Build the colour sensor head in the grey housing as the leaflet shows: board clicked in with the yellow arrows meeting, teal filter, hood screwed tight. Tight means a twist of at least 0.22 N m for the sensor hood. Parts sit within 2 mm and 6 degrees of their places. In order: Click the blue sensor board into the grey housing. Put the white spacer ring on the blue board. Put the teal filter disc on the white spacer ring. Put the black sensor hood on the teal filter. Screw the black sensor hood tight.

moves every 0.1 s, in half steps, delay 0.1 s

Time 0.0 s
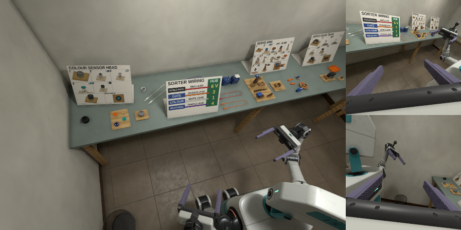C559 R644701328410507457458508590128e729764334 L557703279540550577589461478128e523736193

hold
R500496500 L500496500
R500488500e500488500 L500488500e500488500
R500478500e500478500 L500478500e502478499
R500468500e500468500 L500468500e502468499
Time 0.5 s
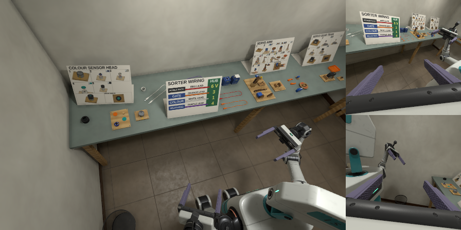C559 R644699328410507457458509590128e729763335 L557701279540550577589461478128e523735193

R500460500e499460503 L500460500e499460503
R500452500e500454504 L500454500e495456507
R500456500e499458503 L500456500e496458505
R500462500e500462500 L500462500e500462500
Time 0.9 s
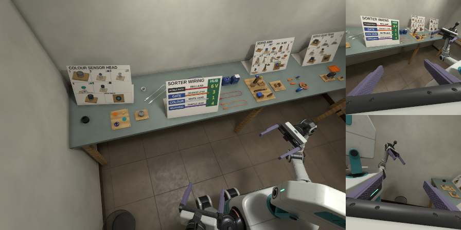C559 R644690328410507457458508590128e728754335 L557692279540550577589461478128e522726194

R500464500e499464498 L500462500e500462500
R500460500e499462498 L500460500e500460500
R500460500e502460499 L500460500e502460499
R500460500e500460500 L500460500e500460500
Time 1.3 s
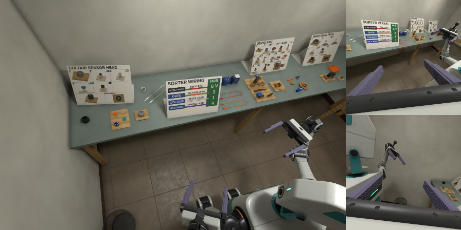C559 R644681328410507457458508590128e728746335 L557683279540550577589461478128e522717194

R500458500e500458500 L500458500e500458500
R500458500e500458500 L500458500e500458500
R500462500e502462499 L500462500e501462497
R500462500e500462500 L500462500e500462500
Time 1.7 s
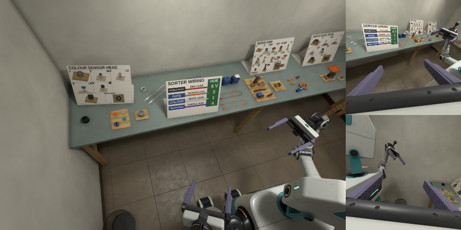C559 R644672328410507457458508590128e728736335 L557673279540550577589461478128e522708194

R500460500e500462500 L500460500e500460500
R500462500e500462500 L500462500e502462499
R500464500e499464498 L500464500e502464499
R500460500e500460500 L500460500e500460500
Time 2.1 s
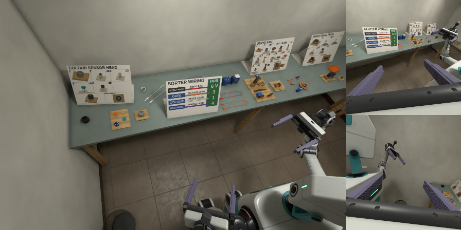C559 R644663328410507457458508590128e728728335 L557665279540550577589461478128e522699194

R500460500e500460500 L500460500e500460500
R500462500e502462499 L500462500e500462500
R500468500e501466497 L500468500e503466496
R500478500e502474495 L500478500e507474492
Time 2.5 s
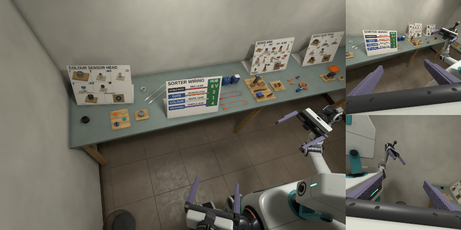C559 R644655328410507457458508590128e728719335 L557656279540550577589461478128e522691194

R500488500e502486495 L500488500e506486495
Re499496498
hold
hold
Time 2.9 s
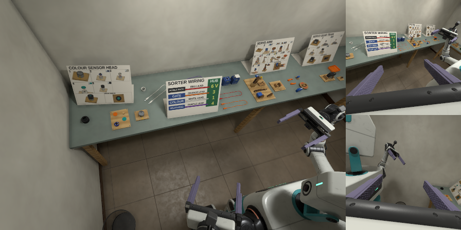C559 R644653328410507457458508590128e729716334 L557654279540550577589461478128e523687193

hold
hold
E492511
E472536
E447566
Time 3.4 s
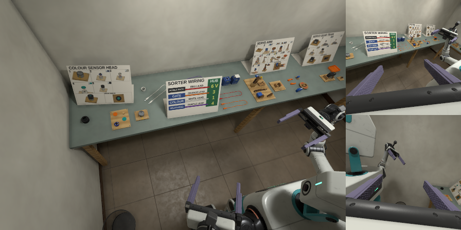C559 R644653328410507457458508590128e728716334 L557654279540550577589461478128e523687193

E430588
E429590
E446569
hold
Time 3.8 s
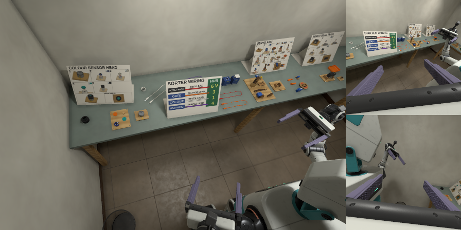C559 R644653328410507457458508590128e728716334 L557654279540550577589461478128e523687193

hold
hold
hold
hold
hold
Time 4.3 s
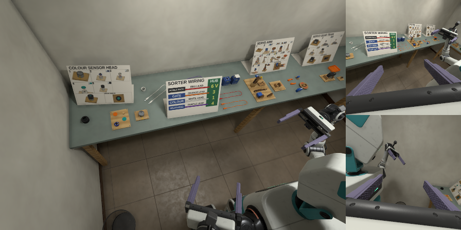C559 R644653328410507457458508590128e728716334 L557654279540550577589461478128e523687193

hold
B501500503
B504500510
B509500521
B515500533
B519501544
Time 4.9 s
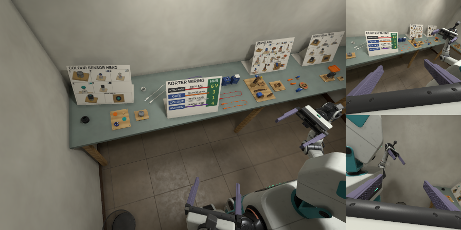C559 R641652330411507455455508589128e725716339 L556654278538550578590461481128e524687191

B523501552
R497500500 L499500499 B526501560
B528502566
B530502571
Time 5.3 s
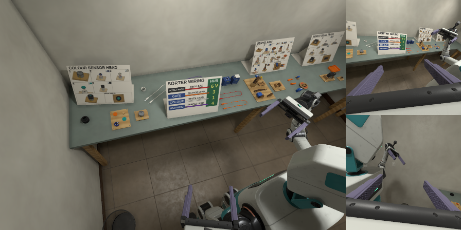C559 R624653338420507441442508581128e706716360 L548654273525550583592461496128e531687182

B532502574
R499500498 L499500498 B533502576
B533503576
B532503574
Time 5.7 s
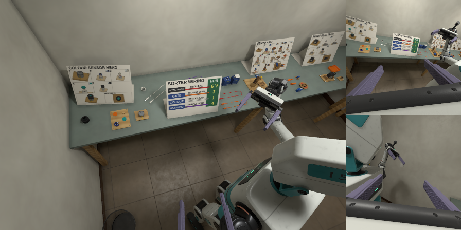C559 R599653344435507424425508565128e673716384 L540654264505550587591461517128e544687171

B530502570
B527501565
L502500501 B524501558
B521501549
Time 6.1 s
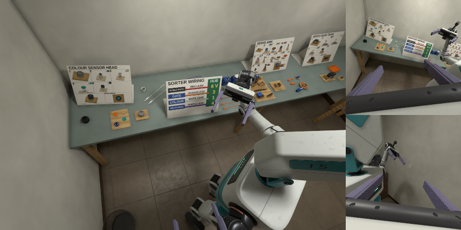C559 R573653344453507412412509547128e638716400 L533654253486550586585461536128e557687164

B518501540
B513501530
R502500502 B508500519
L502500500 B504500508
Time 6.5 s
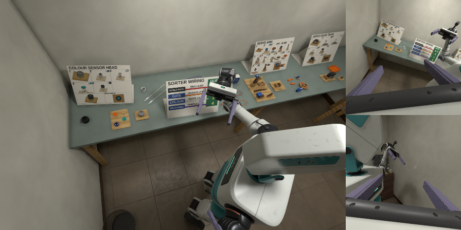C559 R558653342465507407407509535128e615716405 L530654247476550583579461547128e566687161

R504498502 B505500495
L500500502 B513500481
B524499468
B535498456
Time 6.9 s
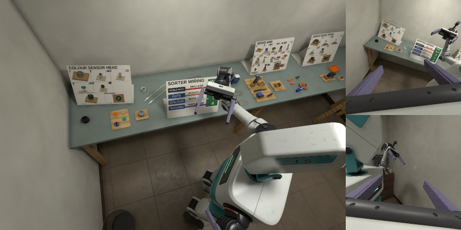C559 R557652344464507407407508537128e614715407 L528654249476549584580461546128e562687163

L495500507 B543498446
R499502504 L497500505 B549498438
B553497432
B555496428
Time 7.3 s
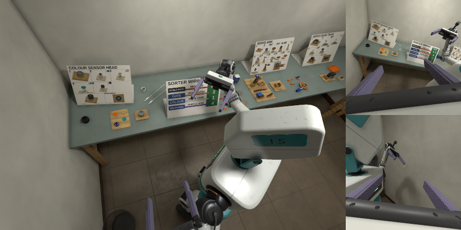C559 R553652364449507414415508551128e620716417 L509654275490550586586461532128e528687184

B555496428
R503500501 B553496430
B549497436
B543498444
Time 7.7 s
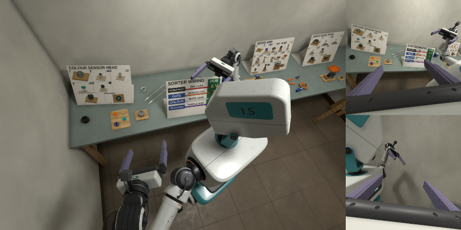C559 R553653392431507427428509569128e630716428 L490654314510550586591461512128e490687221

B535498453
B527499465
B517500478
R499498496
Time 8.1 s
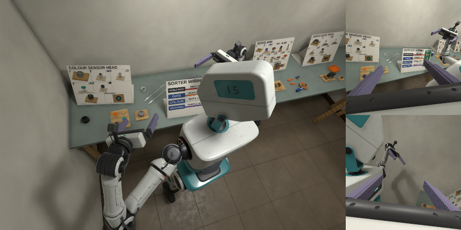C559 R557653410422507438439509579128e638716434 L483654343522550584592461499128e469687251

R498498494 L500500493
hold
hold
hold
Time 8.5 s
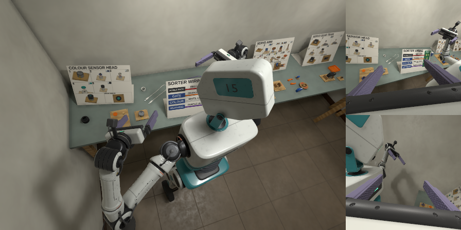C559 R557652410421507439440508579128e639715434 L483654344523550584592461497128e467687253

L501500502
hold
hold
hold
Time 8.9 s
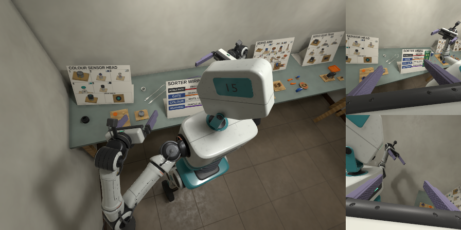C559 R557653411421507439440508580128e639715435 L483654345523550584592461497128e467687253

L490518510494498499460
L479538518489494498460
L467558529484490499460
L460572537480486500460
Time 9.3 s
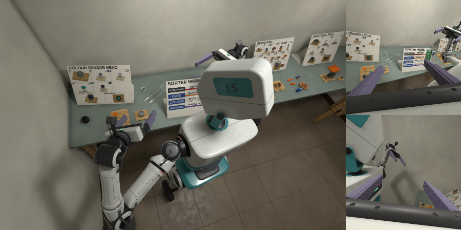C559 R557653411421507439440508580128e639715435 L480658347522553582592460501120e468687253

L455580541477486500460
L454584542476486498466
L453584540474484499500
L453584540474484499500e476476518
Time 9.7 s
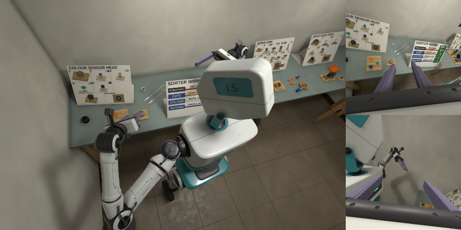C559 R557653411421507439440508580128e639715435 L471675356515566574590460517046e468683252

L454582542477484500500
L454582542477484500500
L454584539474484499500
L453582540474484499500
